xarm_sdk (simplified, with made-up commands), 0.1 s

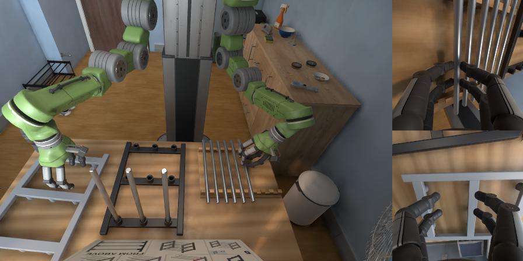R 640 -351 96, 0 0 -100, 100 -9 0, 61, tips 18 -39 147, 18 39 147, -18 39 147, -18 -39 147. L 526 230 38, 2 -50 -87, 0 -87 50, 6, tips 18 9 146, 18 -13 146, -18 -13 146, -18 10 146. Base. Camera 1008 -4 666, -71 6 -70, 2 100 6
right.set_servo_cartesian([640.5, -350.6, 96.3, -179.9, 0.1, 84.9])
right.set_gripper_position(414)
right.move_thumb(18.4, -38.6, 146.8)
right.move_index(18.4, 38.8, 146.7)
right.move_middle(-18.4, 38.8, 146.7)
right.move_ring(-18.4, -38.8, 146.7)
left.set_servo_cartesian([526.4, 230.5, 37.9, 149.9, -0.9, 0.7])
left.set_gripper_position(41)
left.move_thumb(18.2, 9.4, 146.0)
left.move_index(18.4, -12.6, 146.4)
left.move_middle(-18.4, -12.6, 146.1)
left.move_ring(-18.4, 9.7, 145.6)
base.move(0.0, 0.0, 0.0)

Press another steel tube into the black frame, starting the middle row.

right.set_servo_cartesian([640.2, -350.8, 96.5, -179.9, 0.1, 84.9])
right.set_gripper_position(416)
right.move_thumb(18.4, -38.8, 146.8)
right.move_index(18.4, 38.6, 146.7)
right.move_middle(-18.4, 38.6, 146.7)
right.move_ring(-18.4, -38.7, 146.7)
left.set_servo_cartesian([531.0, 212.4, 69.1, 147.8, -7.9, -1.6])
left.set_gripper_position(0)
left.move_thumb(18.2, -15.5, 131.1)
left.move_index(18.4, 24.8, 123.0)
left.move_middle(-18.4, 23.6, 123.7)
left.move_ring(-18.4, -24.8, 123.1)
